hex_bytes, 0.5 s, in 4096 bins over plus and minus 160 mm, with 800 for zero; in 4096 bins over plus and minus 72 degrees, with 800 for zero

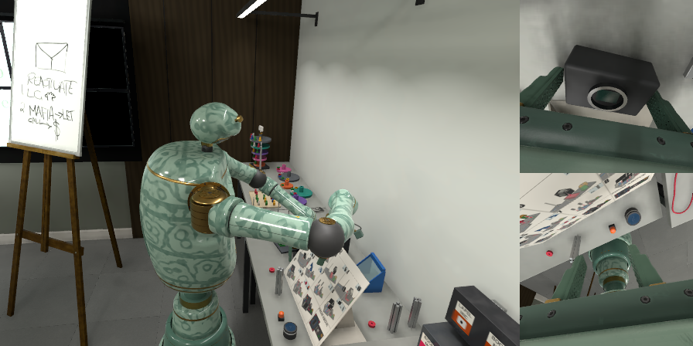R 231 641 945, -25 97 2, -8 0 -100, 57. L 239 896 1285, -2 97 -26, 100 0 -9, 110. Base. Camera 919, 1 35 94, 100 -4 0

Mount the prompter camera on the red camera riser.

8008008008008008007A58078108037F880480E786800800800
